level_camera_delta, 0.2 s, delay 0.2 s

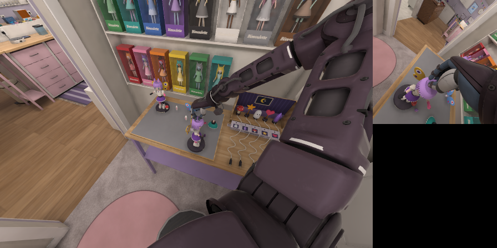R 43 418 386, -1 100 -1, -91 -1 42, 3, tips 13 32 104, 20 46 105, 4 49 105, -8 36 47, -18 35 43. Base. Head -31 49. Camera 1487, -2 77 64, 100 2 0

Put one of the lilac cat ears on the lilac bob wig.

R501498500500500500497t499511496i500498499m500490495r500500500l500500500 B500500500 E499500
